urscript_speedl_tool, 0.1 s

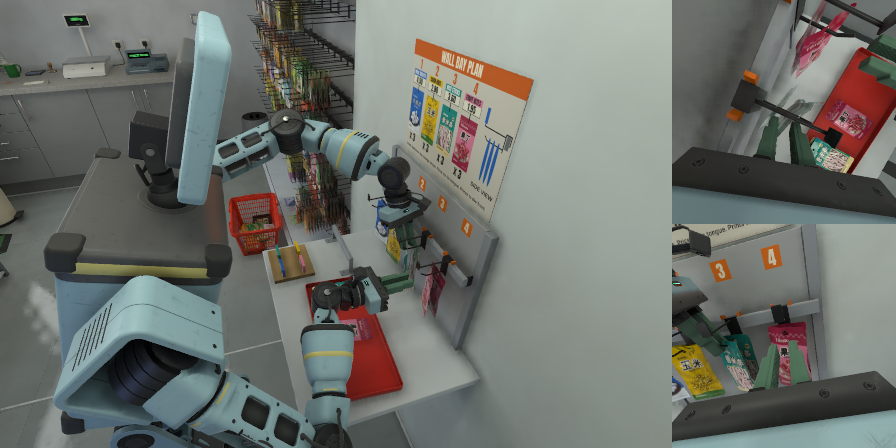R 172 642 632, 95 0 32, 32 -2 -95, 14. L 196 638 773, 23 95 -21, -87 10 -49, 17. Base. Camera 1674, 0 59 80, 100 0 0

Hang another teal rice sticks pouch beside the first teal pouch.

speedl(in_tool([-0.001, -0.007, 0.002, -0.10, -0.02, 0.00]), a=5) # right
rq_move(222) # right
speedl(in_tool([0.002, 0.001, -0.088, 0.00, 0.00, 0.00]), a=5) # left
rq_move(216) # left
set_base([0.000, 0.000, 0.00])
